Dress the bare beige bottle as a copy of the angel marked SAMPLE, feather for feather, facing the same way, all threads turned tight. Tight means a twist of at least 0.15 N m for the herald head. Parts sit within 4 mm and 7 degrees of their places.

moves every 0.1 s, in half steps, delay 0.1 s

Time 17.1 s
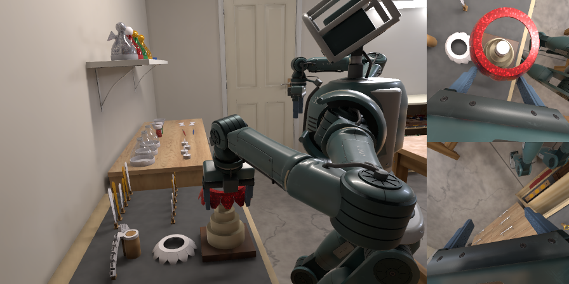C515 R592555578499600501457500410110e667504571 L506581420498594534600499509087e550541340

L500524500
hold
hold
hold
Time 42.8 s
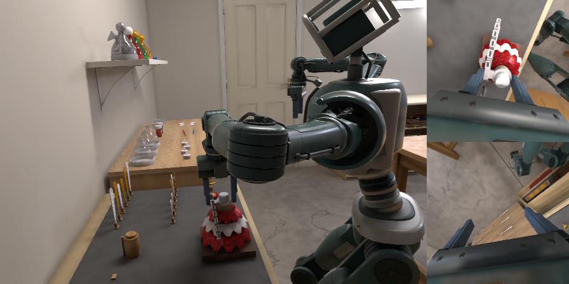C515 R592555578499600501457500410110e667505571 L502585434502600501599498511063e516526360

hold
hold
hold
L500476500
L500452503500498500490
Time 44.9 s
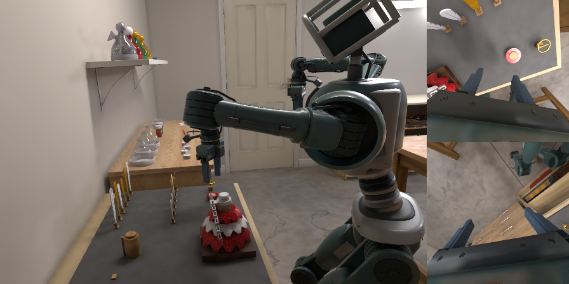C515 R592555578499600501457500410110e667505571 L495593495500600500549500587062e494519420

L494568554501466501500
L495570539501468501500
L496544522501480501500
L498516507
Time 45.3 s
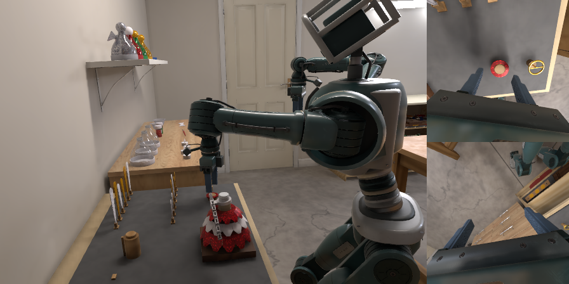C515 R592555578499600501457500410110e667505571 L495607505500600500527500596062e495527433

hold
hold
hold
hold
L500516500
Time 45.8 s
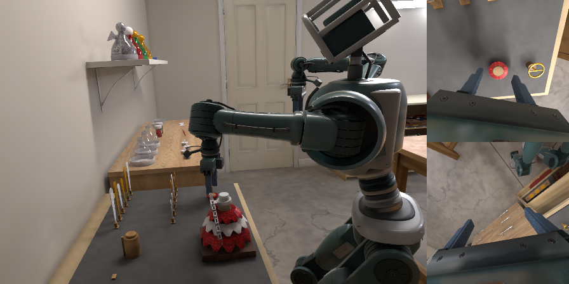C515 R592555578499600501457500410110e667505571 L494608506500600500526500597062e495528434

L501534501
L503540503
L503532503
L503518500
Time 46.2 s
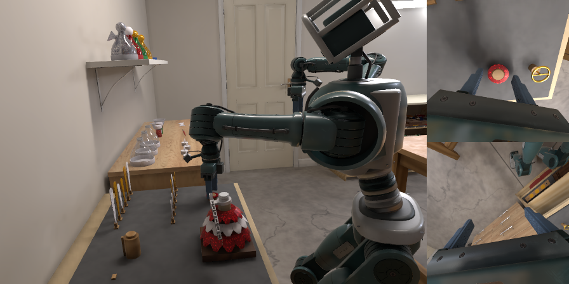C515 R592555578499600501457500410110e667505571 L495613506500600500526500597062e496531436

hold
hold
L500500500500500500487
hold
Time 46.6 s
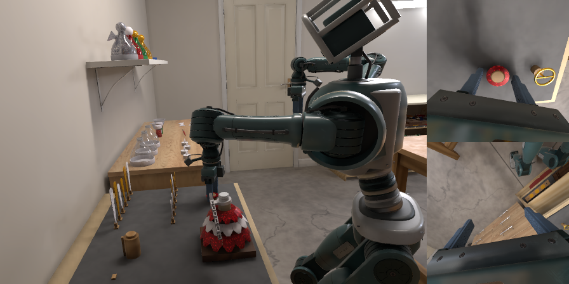C515 R592555578499600501457500410110e667505571 L495616506500600500526500597062e496532436

hold
hold
L500500500500500500487
hold
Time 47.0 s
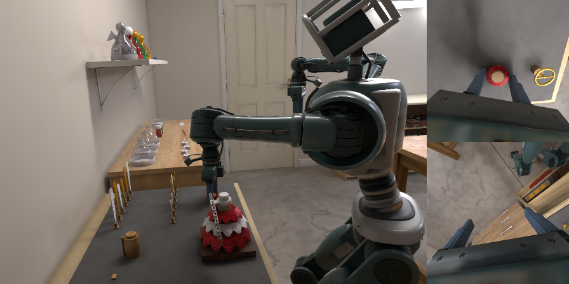C515 R592555578499600501457500410110e667505571 L495616506500600500526500597045e496532436

hold
hold
L500500500501500499494
hold
L500500500500500500500
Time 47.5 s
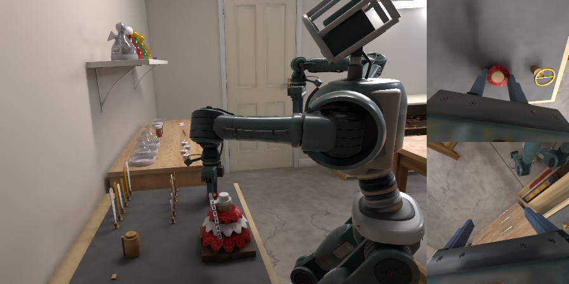C515 R592555578499600501457500410110e667505571 L495615506500600500526499597042e496532436

hold
hold
L500470500
L500442494
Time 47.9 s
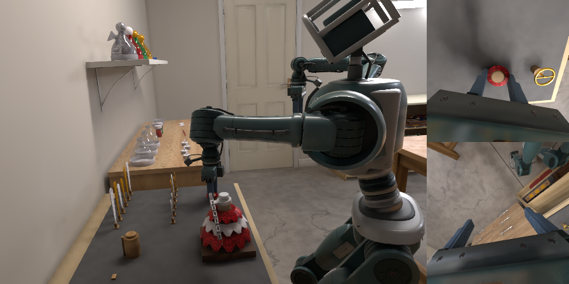C515 R592555578499600501457500410110e667505571 L495615506500600500526500597042e496532436

L503424468
L509424435
L510426413
L512434406e501450402
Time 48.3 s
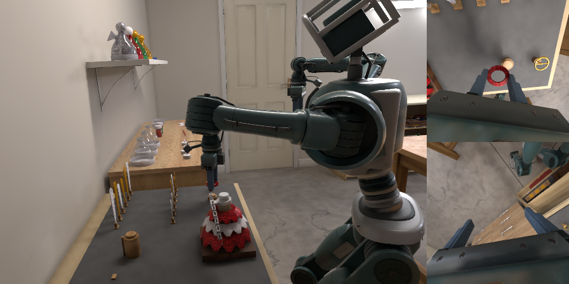C515 R592555578499600501457500410110e667505571 L496599497500600501526499597042e494524427

L514438402
L514444399
L514446396
L514450396
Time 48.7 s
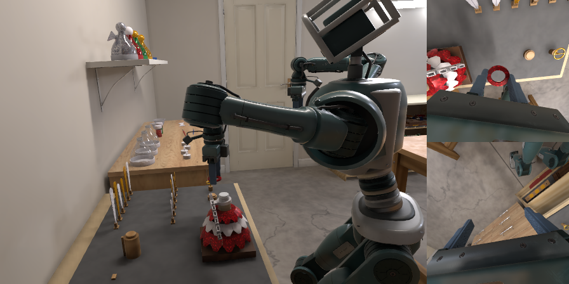C515 R592555578499600501457500410110e667505571 L499586476500600501526499597042e496515405

L516452395
L514456393
L514462390
L514474390
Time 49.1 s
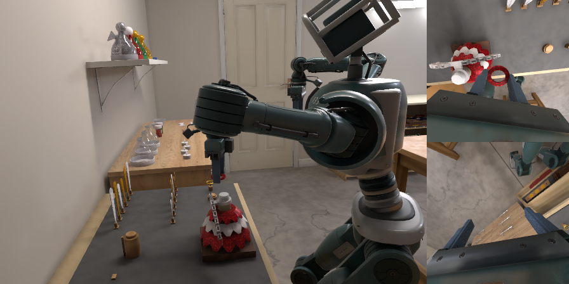C515 R592555578499600501457500410110e667505571 L502576454500600501526499597042e503513382

L512500400e559534407
L510522418e552538426
L505522452e532526458
L502510482
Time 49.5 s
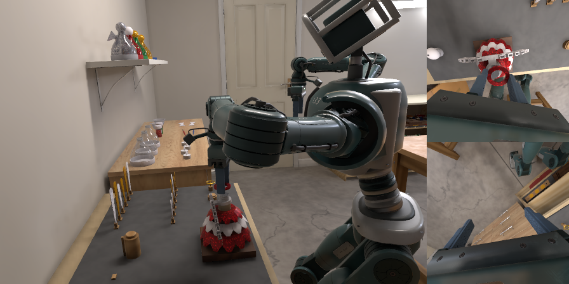C515 R592555578499600501457500410110e667505571 L504577435500600501526499597042e515520362

L500502497
hold
hold
L500504500
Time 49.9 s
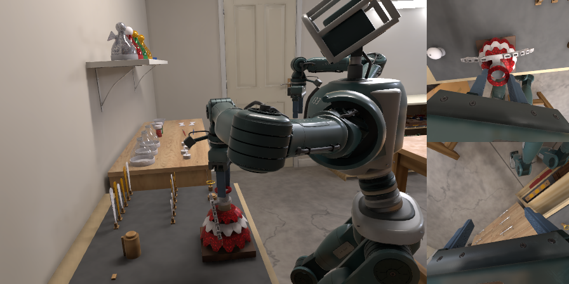C515 R592555578499600501457500410110e667505571 L504577434500600500526500597042e517522360

L500508500500500497500
L500510500
L499512499
L500510500
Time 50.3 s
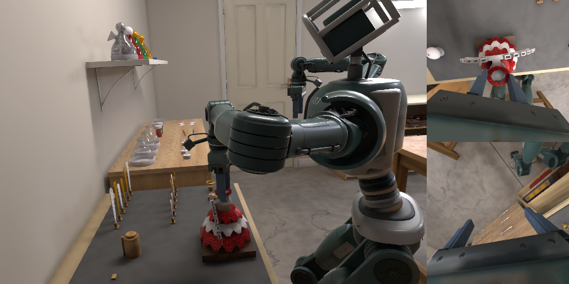C515 R592555578499600501457500410110e667505571 L504579434502600500526499597042e517522360

L500510500
L500510500
L500512500
L497512500
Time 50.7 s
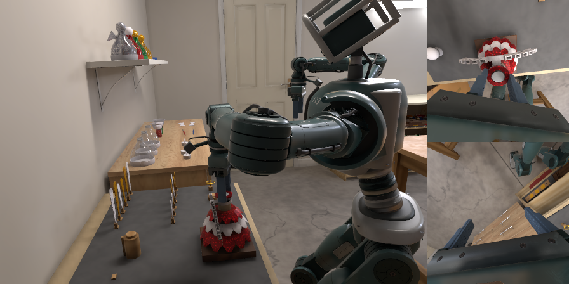C515 R592555578499600501457500410110e667505571 L505581434502600500526499597042e517523360

L497510500
hold
hold
hold
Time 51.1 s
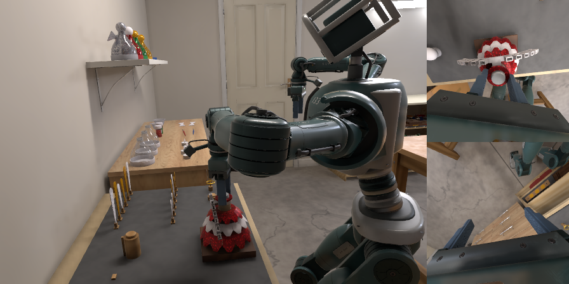C515 R592555578499600501457500410110e667505571 L505583434502600500526499597042e516523360

L499500501500500500510
L499500501500500500507
hold
L500500500
L500500500500500500513
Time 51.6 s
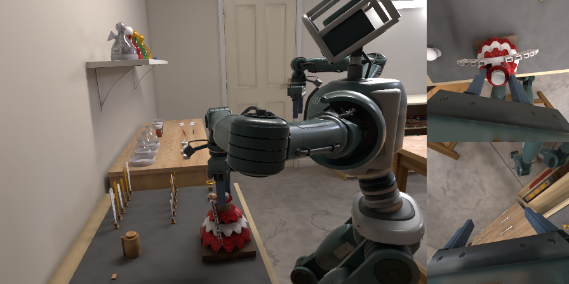C515 R592555578499600501457500410110e667505571 L504583434502600500526499597049e516523360

hold
hold
hold
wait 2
L500476500
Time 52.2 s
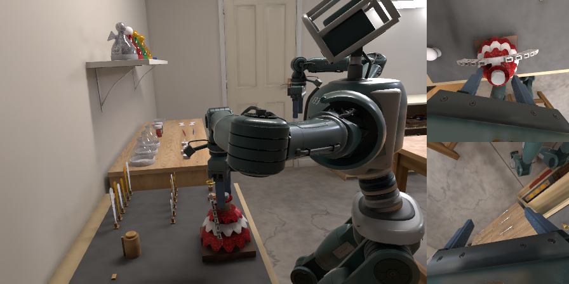C515 R592555578499600501457500410110e667505571 L504583434502600500526499597062e516523360

L500452494500498500494
L497438473499486501500
L494444449499474501500
L493470426500466500500
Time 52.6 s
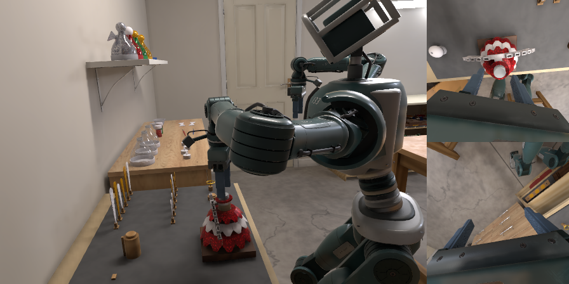C515 R592555578499600501457500410110e667505571 L504575432501600500522500598056e518523358

L491500412500464500500
L488522406500466500500
L489534407500466500500
L489542410499466501500
